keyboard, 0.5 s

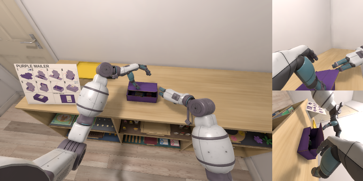R 213 580 451, 11 71 69, -89 -23 38, 60, tips 21 18 153, 30 98 154, 6 98 155. L 45 505 516, 63 76 -12, -61 40 -68, 95, tips 21 0 153, 30 -115 154, 6 -115 154. Base. Head 6 50. Camera 710, 0 76 64, 100 0 0

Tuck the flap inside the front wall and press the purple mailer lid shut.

R> a9 r4 w87 k30 e12 j5 L> a4 f52 s22 k2 q1 l3
